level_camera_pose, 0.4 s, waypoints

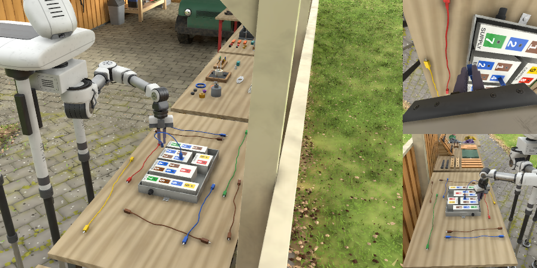R -168 927 1605, 3 98 -19, 99 -1 11, 12. Base. Camera 1026, 1 48 88, 100 -2 0
R458732651503598481599499511012 B500500500

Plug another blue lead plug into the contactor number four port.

R461730634511585449598499519000
